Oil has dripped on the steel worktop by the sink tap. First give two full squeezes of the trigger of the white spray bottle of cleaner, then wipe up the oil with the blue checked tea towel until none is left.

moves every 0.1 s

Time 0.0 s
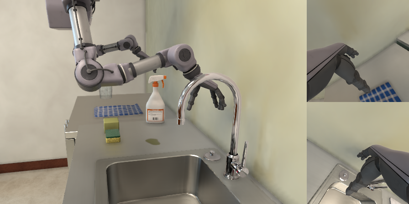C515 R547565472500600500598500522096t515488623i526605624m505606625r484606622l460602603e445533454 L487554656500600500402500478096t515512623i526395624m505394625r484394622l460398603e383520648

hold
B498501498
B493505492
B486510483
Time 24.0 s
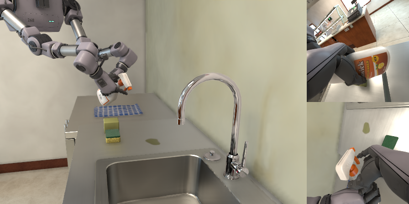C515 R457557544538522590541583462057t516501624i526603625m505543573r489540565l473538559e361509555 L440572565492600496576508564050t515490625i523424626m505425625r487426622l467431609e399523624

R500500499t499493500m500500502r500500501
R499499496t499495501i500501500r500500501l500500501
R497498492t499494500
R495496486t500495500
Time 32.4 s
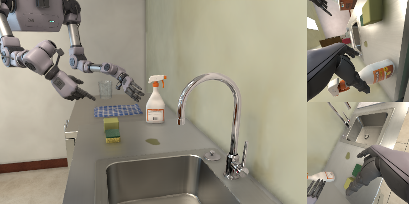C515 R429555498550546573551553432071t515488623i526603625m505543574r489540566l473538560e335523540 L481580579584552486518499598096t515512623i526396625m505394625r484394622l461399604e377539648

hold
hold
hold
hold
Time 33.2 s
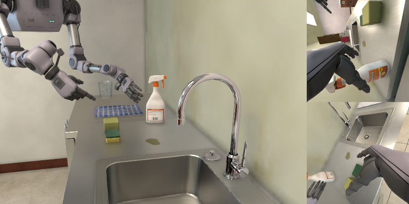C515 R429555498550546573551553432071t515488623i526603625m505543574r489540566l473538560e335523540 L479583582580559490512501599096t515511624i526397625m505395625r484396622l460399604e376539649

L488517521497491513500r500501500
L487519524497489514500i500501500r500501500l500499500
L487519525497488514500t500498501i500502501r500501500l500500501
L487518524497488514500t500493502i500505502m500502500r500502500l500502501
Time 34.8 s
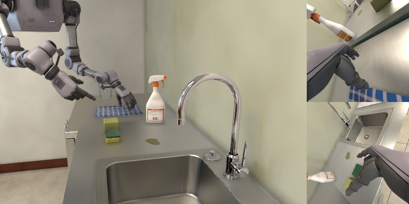C515 R429555498550546573551553432071t515488623i526603625m505543574r489540566l473538560e335523540 L454608625518597515431502572086t515502624i525401626m505403625r485403622l462404606e361541672

L487506523498483506500t500499500i500502500m500501500r500501500
L488505523497483506500t500498500i500501500
L489504523497482505500t500494500i500502500m500502500
L489504523497482504500t500502500i500501500m500501500
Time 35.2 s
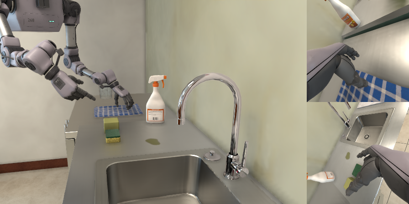C515 R429555498550546573551553432071t515488623i526603625m505543574r489540566l473538560e335523540 L448610636506599514414498551078t515497625i525403626m505405625r485404622l462405607e357540678

L489503522497482503500m500499500
L490502522497482503500i500500499m500499500
L491501522497481502500
L491501522497481501500
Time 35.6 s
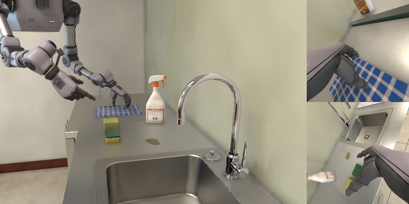C515 R429555498550546573551553432071t515488623i526603625m505543574r489540566l473538560e335523540 L444611645499599510403497526083t515502625i525404625m505404625r485404622l462405607e353538683

L490500522497482501500
L491499523497482500500
L492498522497482499500
L493497521496482498500
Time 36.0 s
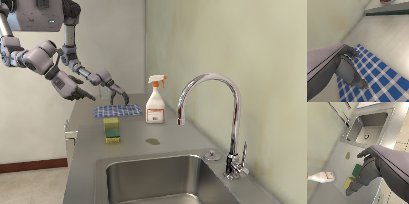C515 R429555498550546573551553432071t515488623i526603625m505543574r489540566l473538560e335523540 L440610655498600504400498499083t515502625i525404625m505404625r485404622l462405607e349536689

L493497519497483498500
L495498516498486498500
L497498511498490498500
L498498507499494499500
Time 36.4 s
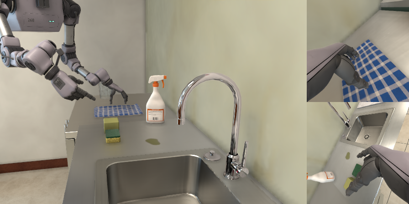C515 R429555498550546573551553432071t515488623i526603625m505543574r489540566l473538560e335523540 L438609661500600500402500480083t515502625i525404625m505404625r485404622l462405607e346534694

hold
L500500500
L500500500500500500500
hold
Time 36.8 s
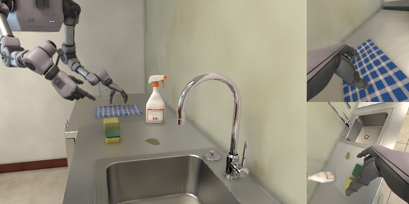C515 R429555498550546573551553432071t515488623i526603625m505543574r489540566l473538560e335523540 L438609661500600500402500479083t515502625i525404625m505404625r485404622l462405607e346534694

L500501500
L500504500
L500508500
L500515500
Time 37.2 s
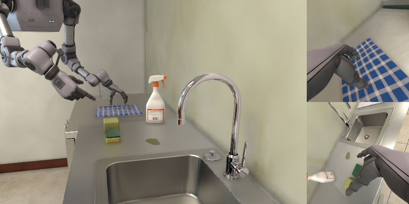C515 R429555498550546573551553432071t515488623i526603625m505543574r489540566l473538560e335523540 L438611661500600500402500479083t515502625i525404625m505404625r485404622l462405607e347534693

L500521499
L499524500
L499523500
L500518500
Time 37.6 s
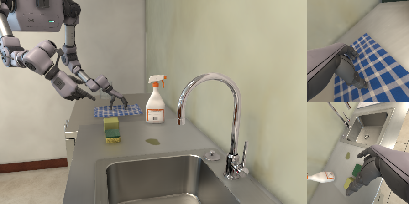C515 R429555498550546573551553432071t515488623i526603625m505543574r489540566l473538560e335523540 L437621661500600500402500479083t515502625i525404625m505404625r485404622l462405607e349536690

L500512500i500503500m500502500r500502500l500501501
L501506500t500496500i499506500m500505500r501506500l501504502
L500504500t500493500i499509500m500508500r501509500l501507502
Lt500489500i499510500m500510500r501510500l502509502
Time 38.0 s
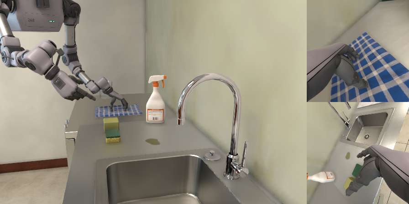C515 R429555498550546573551553432071t515488623i526603625m505543574r489540566l473538560e335523540 L438623661501600500402501479078t515501624i525409625m505407625r485409621l463410609e350536689

Lt500489500i499506500m500512500r501506500l501505501
Lt501488500i499506500m500505500r500505500l500501499
Lt501495500i499506500m500505500r500505500l500498498
Lt501495500m500504500
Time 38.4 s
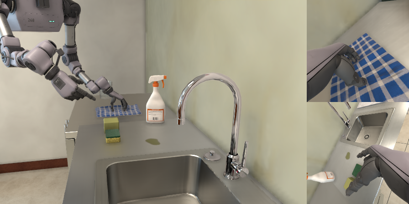C515 R429556498550546573551553432071t515488623i526603625m505543574r489540566l473538560e335523540 L438623661501600500402501479063t514494624i524417625m505416625r486418622l465418611e350536689

Lt501495500m500504501
Ll500502499
Lt501494500i500502500
Lt500498500i500501500m500500501
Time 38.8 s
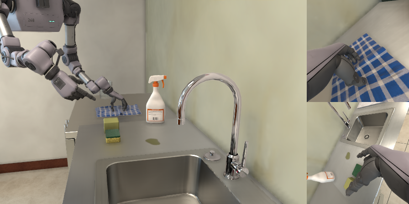C515 R429555498550546573551553432071t515488623i526603625m505543574r489540566l473538560e335523540 L438623661501600500402501479059t515492624i524418625m505418625r486419622l465419609e350536689

Lt501488500i500506500m500503500r500504500l501504500
Lt502476497i499512499m500507499r500505500l501504500
Lt503465493i499518497m500510498l501504500
Lt503468492i499518497m500511498r500505500l501505500
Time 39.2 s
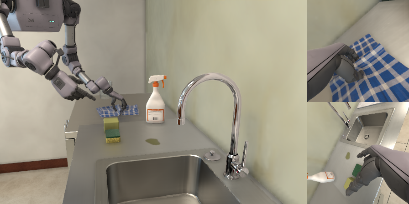C515 R429555498550546573551553432071t515488623i526603625m505543574r489540566l473538560e335523540 L438623661501600500402501479031t516472622i523428624m505424624r487424622l466423609e350536689

Lt502479494i499515497m500511499r501507500l502507500
Lt501488496i499513497m500510499r501510500l502509500
Lt500491497i499512497m500509499r501510500l502509500
Lt500491497i499512497m500508499r501508500l502508500
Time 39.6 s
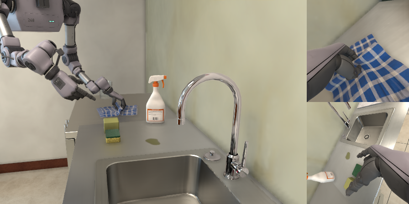C515 R429555498550546573551553432071t515488623i526603625m505543574r489540566l473538560e335523540 L438623661501600500402501479003t517455618i522438623m505436623r488435622l468434609e350536689

Li499513497m500507499r501506500l501506500
Lt501489496i499514496m500507499r500505500l501504500
Lt501488495m500508498r500505500l501504500
L497503501t501487495i499515495m500508498r500505499
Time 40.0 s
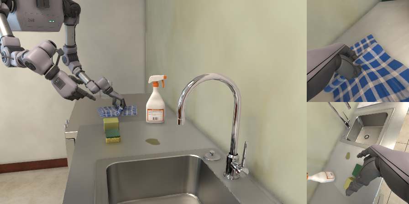C515 R429555498550546573551553432071t515488623i526603625m505543574r489540566l473538560e335523540 L438623661501600500402501479001t517455619i522439624m505438624r488439622l469439609e350536689

Lt501486494i499516495m500508498l501503500
Lr500504499
Lt502485493i499517494m500508497l501503500
Lt502484493m500509497r500504500
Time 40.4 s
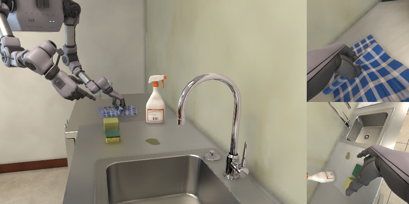C515 R429555498550546573551553432071t515488623i526603625m505543574r489540566l473538560e335523540 L438623661501600500402501479000t517455619i522440625m505440624r488442622l470443609e350536689

L497503501i499517494
L497502501t502483493l500501500
L497500501t502482492i498518493m500509496r500503499l500501500
L498497501r500503499l500502500
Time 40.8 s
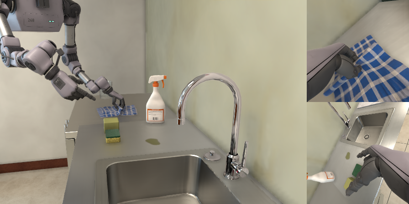C515 R429555498550546573551553432071t515488623i526603625m505543574r489540566l473538560e335523540 L438622661500600500402500479000t517455620i522440626m505441625r488444622l470445609e350536689

L499492501i498519492m500510496r500504499
L500485500t502482491
L501477499
L502470498500500499500i498520493
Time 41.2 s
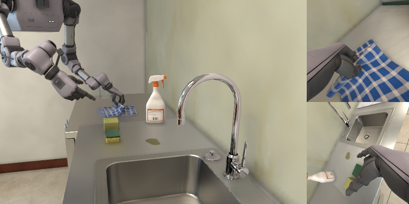C515 R429555498550546573551553432071t515488623i526603625m505543574r489540566l473538560e335523540 L438616661500600500402500479000t517455620i522440626m505441625r489446622l471446609e348535691

L505465495501500496500t502481491
L509460491502501494500i498520492m500510496l500501500
L511458488502501492500i498520492m500511496r500503500
L514454486502501489500t502479490l500502500
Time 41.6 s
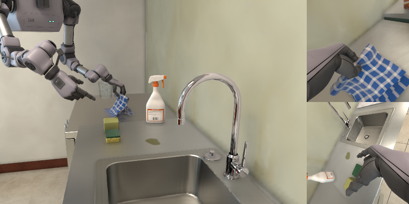C515 R429555498550546573551553432071t515488623i526603625m505543574r489540566l473538560e335523540 L442597657511599502403511480000t517456621i522441626m505442626r489447622l471447609e345534692

L513453487503500488500i498521491
L513452489503499487500r500503499
L511452491503498487500m500511495
L510451494503497488500
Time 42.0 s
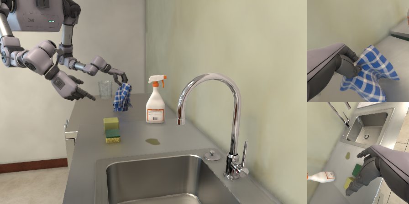C515 R429555498550546573551553432071t515488623i526603625m505543574r489540566l473538560e335523540 L448576652529595507407530479000t517456621i522441626m505442626r489448623l471448609e342535688

L507454496502497489500
L505460499502497490500
L503469500502497492500
L502479500501498495500
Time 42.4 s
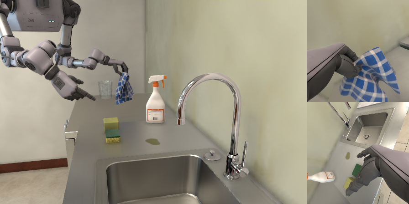C515 R429555498550546573551553432071t515488623i526603625m505543574r489540566l473538560e335523540 L450560652541591511413543476000t517456621i522441626m505442626r489448622l471448609e340535684

L501489500501499497500
hold
L500499500
hold
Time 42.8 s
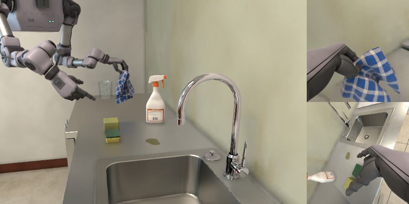C515 R429555498550546573551553432071t515488623i526603625m505543574r489540566l473538560e335523540 L451558652542590512414544476000t517456621i522441626m505442626r489448622l471448609e340535683

hold
hold
hold
hold
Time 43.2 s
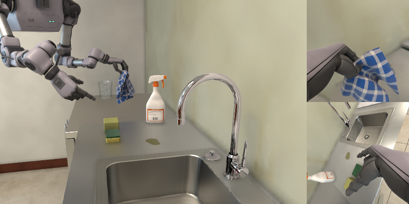C515 R429555498550546573551553432071t515488623i526603625m505543574r489540566l473538560e335523540 L451558652542590512414544476000t517456621i522441626m505442626r489448622l471448609e340535683

hold
hold
hold
hold
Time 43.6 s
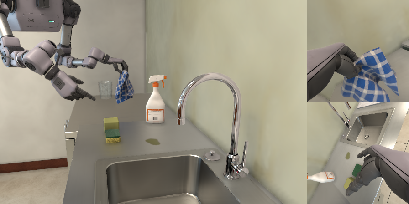C515 R429555498550546573551553432071t515488623i526603625m505543574r489540566l473538560e335523540 L451558652542590512413544476000t517456621i522441626m505442626r489448622l471448609e340535683

hold
B501499500
B504497499
B510492498
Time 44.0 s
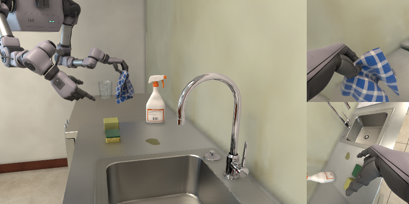C515 R429556497550546573551553432071t515488623i526603625m505543574r489540566l473538560e335523539 L451558651542590512413544476000t517456621i522441626m505442626r489448622l471448609e340535682

B517485497
B524479495
B530473494
B535468492
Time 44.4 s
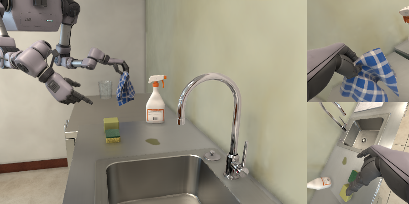C515 R429556481551546572550553431071t515488623i526603625m505543574r489540566l473538560e337523527 L454558635543590511413544478000t517456621i522441626m505442626r489448622l471448609e343535670

B540464491
B545460490
B548457490
B550455490
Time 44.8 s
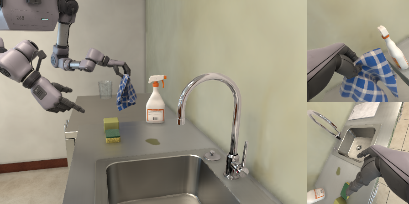C515 R430555456553546571548553430071t515488623i526603625m505543574r489540566l473538560e338523502 L458558608543590510413544480000t517456621i522441626m505442626r489448622l471448609e349535644

B551454489
B552454489
B551455489
B549456490
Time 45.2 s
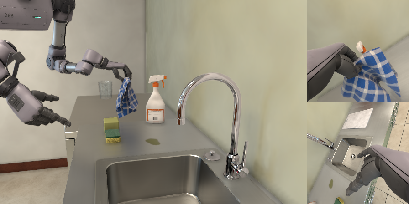C515 R429556419555546569545553428071t515488623i526603625m505543574r489540566l473538560e339523472 L463558571543590509412544483000t517456621i522441626m505442626r489448622l471448609e355535614

L500501501 B548457490
R500499498 B544461491
B540464491
B534469493
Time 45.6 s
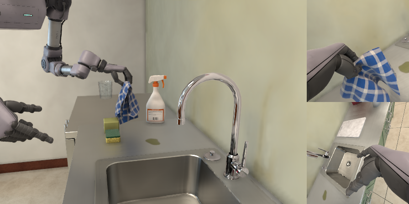C515 R428555391557546568543553427071t515488623i526603625m505543574r489540566l473538560e339523446 L466558542543590507411544485000t517456621i522441626m505442626r489448622l471448609e359535587

B529474494
B523480495
B517486496
B509492498
